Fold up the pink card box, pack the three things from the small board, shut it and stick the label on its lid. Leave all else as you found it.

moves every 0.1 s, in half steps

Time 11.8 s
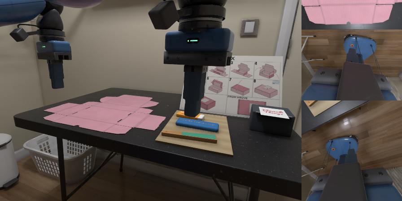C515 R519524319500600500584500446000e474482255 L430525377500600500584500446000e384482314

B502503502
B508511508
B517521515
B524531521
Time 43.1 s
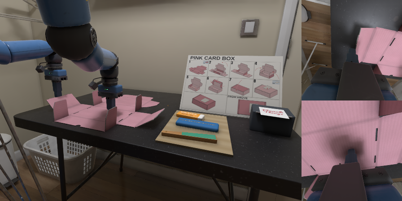C515 R458564427500600500593500463000e458491348 L387550454499600500593501463000e363493378

L556480479
L516502494499500497500
L471518511
L454530519
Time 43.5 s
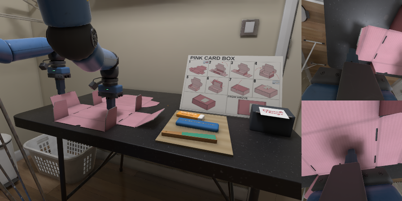C515 R458564427500600500593500463000e458491348 L390549453500600500593500464000e364493378

L457532518
L464510516
R503506499 L473480512
R505484498 L503454497502500501500
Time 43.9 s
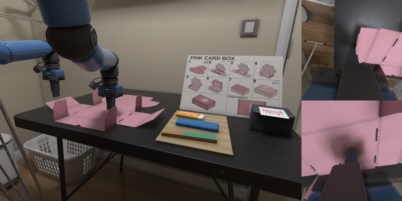C515 R458564427500600500593500463000e458491348 L382551456500600500593500464000e362493379

R508456497 L536444479505500498532
R508430497 L549458454521500492500
R512422497498500499532 L550478433537500486500
R522426506496500500500 L547490421545500483500
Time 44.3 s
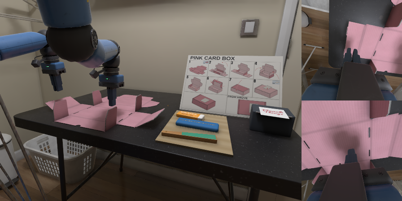C515 R460551427500600500593500463000e458492347 L391542448506599516593500464015e359495364

R532434517495500502500 L544496419549500480500
R542454533492500503500 L540498422551500479500
R554476545487500505500 L539498425549500480500
R558488551485500504500 L537498433543500482500
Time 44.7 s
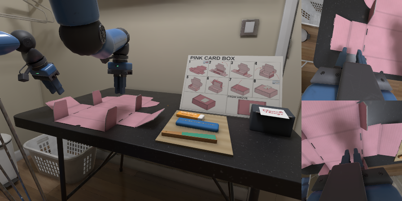C515 R467541431498600495593500463015e462487358 L399540432517587546593501464032e341491337

R557494553487500505500 L531498442538502484500
R556496550487500505500 L525498450531502486500
R552494546489500504500 L523498455526502487500
R541494534492500503500 L518498464521502492500
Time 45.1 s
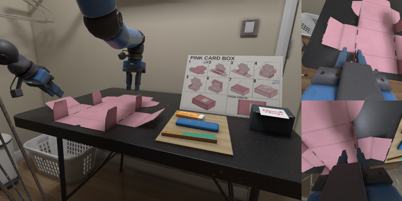C515 R481539444493598483593500464032e469476376 L406540419526568569593500464032e322486339

R529496522495500502500 L514496474516500494500
R515498511 L507498485509500495500
hold
hold
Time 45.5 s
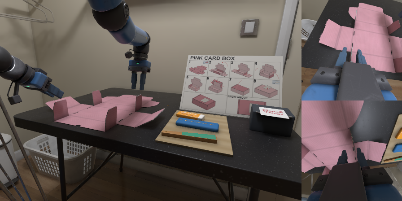C515 R485539447492598481593500464032e472471381 L408539415529561574593500464032e318485344

hold
hold
hold
hold
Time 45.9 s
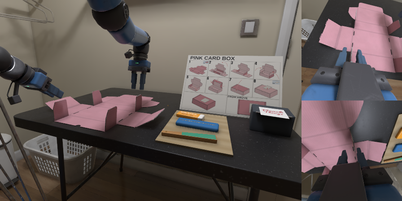C515 R485539447492598481593500464032e472471381 L408539415529561574593500464032e318485344

R500502500
hold
hold
hold
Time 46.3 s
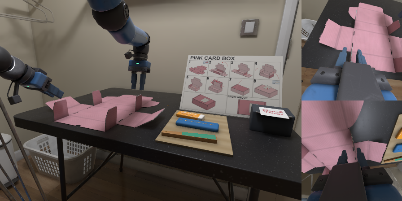C515 R485539447492598481593500464032e472471381 L408539415529561574593500464032e318485344

R500518500 L503518499
R503538499 L504536500
R504548500 L504544500
R506550501 L503548497
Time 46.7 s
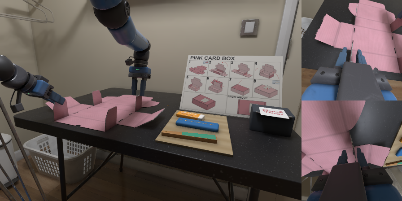C515 R486546447492598481593500464032e473469383 L409546415529561574593500464032e320486345

R504544500 L503546497
R503534499500500500468 L505540498498500499468
R501518498 L501524498
hold
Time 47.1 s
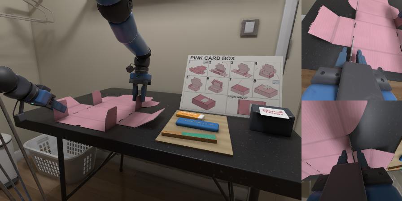C515 R486554447492598480593500464032e474464387 L409554415529562573593500464032e323488347

hold
hold
hold
hold
hold
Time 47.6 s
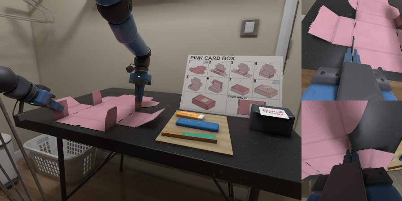C515 R486554446492598480593500464006e474465387 L409554415529562573593500464007e323488347

L500500500499500502500
R500498500505500498500 L501498503492500503500
R501498498511500496500 L502494505484500506500
R500496496514500493500 L503492508475498511500
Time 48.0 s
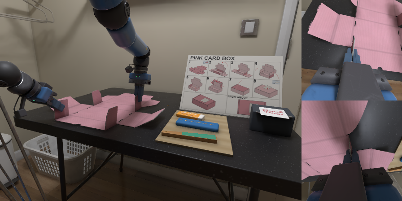C515 R486553446494599485593500464006e473469382 L410553416526569568593500464007e324488345

R498496495519500493500 L505492513470498513500
R497494492521500492500 L506492516463500514500
R498494490524500491500 L508492517458500516500
R496496489525500489500 L507494519457500518500
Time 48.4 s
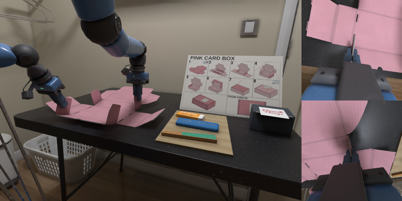C515 R486552444501600502593500464006e469481368 L411551419517588545593500464007e336491343

R495496491527500490500 L507496519457500518500
R495496491527500490500 L509498519458500516500
R496498489525498489500 L509500519458498516500
R496498489524498491500 L508504521457498518500
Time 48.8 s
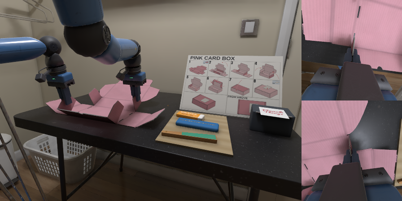C515 R485551442508598519593500464006e465489353 L413551423508598518593499463007e353495354

R496500489526500492500 L508506521457498518500
R494500489527500490500 L508510521457498518500
R494502489525500489500 L506510520459500517500
R495504491521498492500 L506512516467500515500
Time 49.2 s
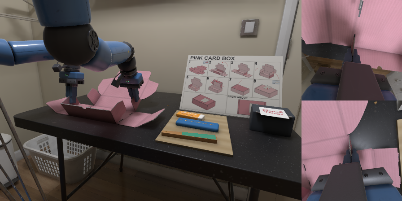C515 R483550439516591539593500463006e461493339 L415551428493598482593499463007e368494373

R497504492516498494500 L503512512473498512500
R498504495511500496500 L502510510481498509500
R499504497508500497500 L501510507488500508526
R499504497 L501508503494500504500
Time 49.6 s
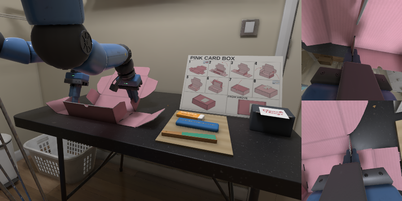C515 R483550438518587546593500464006e460495333 L415552430488594467593499463008e375490384

hold
hold
hold
hold
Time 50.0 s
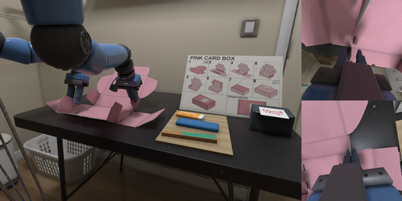C515 R483550438518587546593500464006e460495332 L415553430488594468593500464033e376490384

L502498505
L509496528
L520496553
L529494575
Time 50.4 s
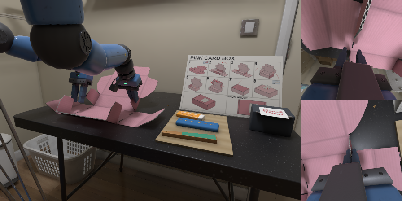C515 R483550438518587546593500464006e460495332 L417552435488594468593500464033e379487390

L533490586499500502500
L533490586
L530492578500500500500
L525492562
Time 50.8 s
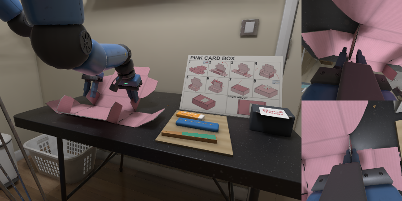C515 R483550438518587546593500464006e460495332 L425550456487593467593500464033e390473409

L518494543500500500500
L507498523
hold
L500500500
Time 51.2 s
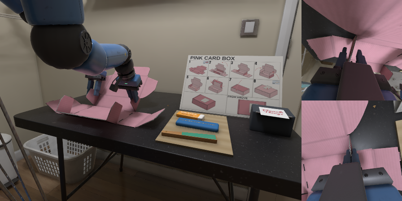C515 R483550438518587546593500464006e460495332 L427550460487593466593500464033e395463418

hold
hold
L502500501
L503500503500500500468
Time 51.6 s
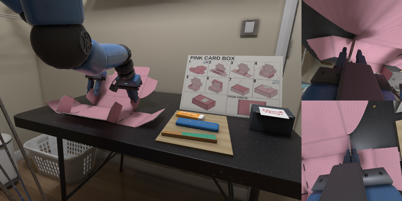C515 R483550438518587546593500464006e460495332 L427550460487593467593500464033e395463418

hold
hold
hold
hold
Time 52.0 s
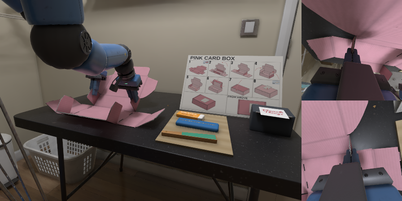C515 R483550438518587546593500464006e460495332 L427550460487593467593500464007e396462419

hold
hold
L499504502
R500504500501500498526 L499508502
L499510502500500500500
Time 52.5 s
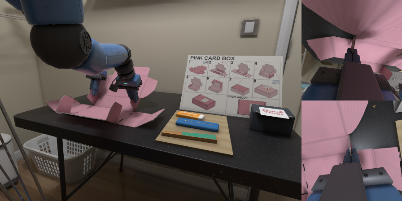C515 R483550438518587546593500464006e460495333 L427550460487593467593500463007e396460420

hold
hold
hold
hold
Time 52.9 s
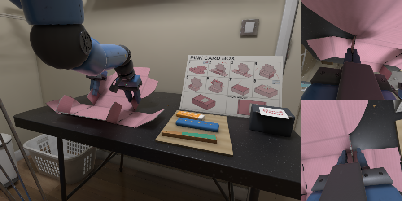C515 R483551438518587546593500464032e460495332 L427550460487593466593500463007e397458421

R500498500
R498480495 L498514499505500498500
R495458487500500500468 L497514497511500496500
R490440478499500502500 L496516494519500493500
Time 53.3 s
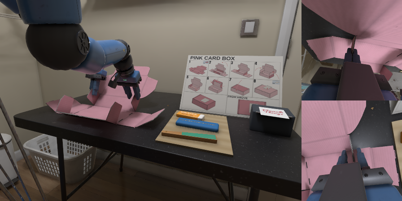C515 R482545436518587547593500464032e460495330 L427550460488594469593500463007e395464417

R487428470497500503500 L494516489524500491500
R481440450485500504500 L493518486529500489500
R472466426471500511500 L493518481532500488500
R465486409460500515500 L491520481534500487500
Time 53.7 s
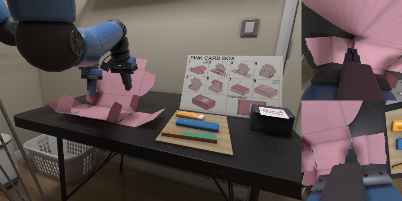C515 R477534422513593533593500464000e459495326 L426550457496600492593500463007e385481399

R464496402455500517500 L491520481535500485500
R464500405457500518500 L491522481534500487500
R468502411459500517500 L491522481534500487500
R478516437469500510500 L491522481533500486500
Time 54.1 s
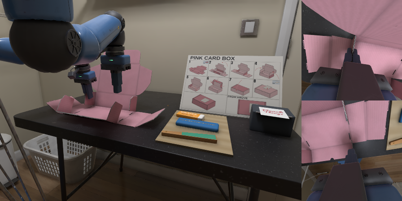C515 R470534402501600504593500464000e458495323 L425552454508597521593500463007e373492380

R490534469484500506500 L493522481533500486500
R496534489 L492520483527500488500
L493518486521500492500
L496516489516500494500
